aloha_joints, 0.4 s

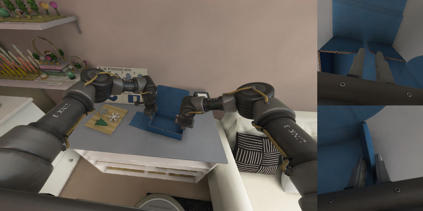R joints 85 8 -119 86 -61 -29 0, 590 -110 53, 43 -9 -90, -20 -98 1, 19. L joints 87 7 -115 64 -61 3 47, 626 113 78, 12 -2 -99, 97 -21 12, 22. Torso joints 807. Base. Head 6 45. Camera 124 9 696, 70 8 -71, 11 -99 0
[1.517, 0.119, -2.009, 1.113, -1.068, 0.057, 0.828, 0.20, 1.477, 0.133, -2.073, 1.495, -1.059, -0.506, 0.003, 0.17, 0.807, 0.000, 0.000, 0.000, 0.110, 0.794]

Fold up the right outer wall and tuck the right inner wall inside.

[1.496, 0.096, -2.024, 1.050, -1.060, 0.089, 0.796, 0.22, 1.450, 0.130, -2.094, 1.456, -1.027, -0.513, -0.041, 0.00, 0.805, 0.000, 0.000, 0.000, 0.110, 0.793]
